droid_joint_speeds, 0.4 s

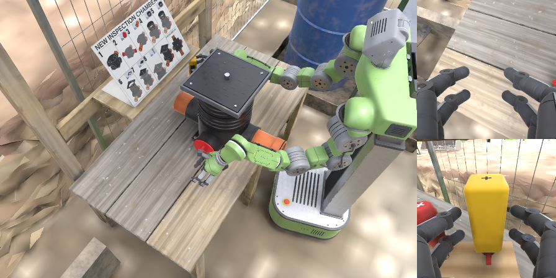R joints 16 28 20 47 72 -45 38, 825 -271 164, 92 30 -25, 31 -95 0, 65, tips 18 -41 146, 18 40 147, -18 40 146, -18 -40 146. L joints 26 -5 82 55 48 -121 112, 589 414 278, 55 14 -82, 10 -99 -10, 45, tips 19 30 147, 18 -31 146, -18 -31 147, -18 31 147. Torso joints 521. Base. Camera 383 1004 1474, 15 -53 -83, -96 -27 0

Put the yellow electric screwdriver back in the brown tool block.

[0.13, -0.49, 0.34, 0.41, -0.08, -0.29, 0.33, 0.48, 0.000, 0.000, 0.000, 0.000, 0.000, 0.000, 0.000, 0.000, 0.000, 0.000, 0.000, 0.000, 0.00, 0.00, 0.00, 0.00, 0.00, 0.00, 0.00, 0.64, 0.000, 0.000, 0.000, 0.000, 0.000, 0.000, 0.000, 0.000, 0.000, 0.000, 0.000, 0.000, 0.000, 0.000, 0.000, 0.000]
